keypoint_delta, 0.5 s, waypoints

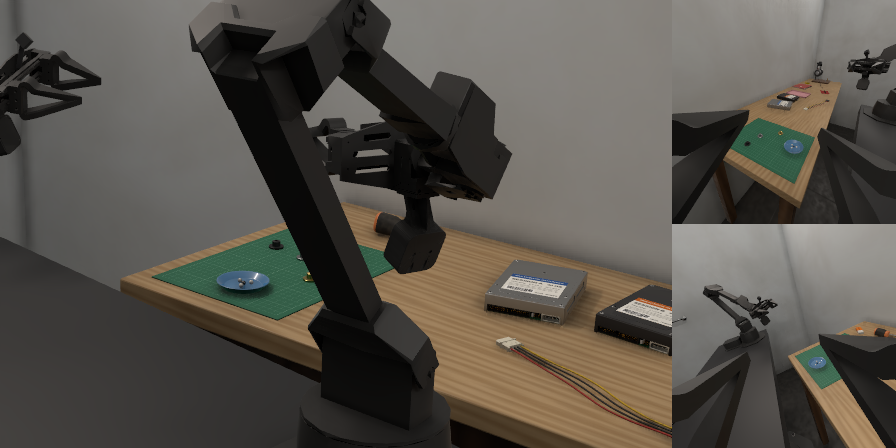R 15 260 1103, -59 8 81, 81 4 59, 66. L -323 298 1461, 98 10 -17, -18 20 -96, 66. Camera 534, 1 31 95, 100 -4 0

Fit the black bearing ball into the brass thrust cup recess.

R495504513521508513478512483 L500500500
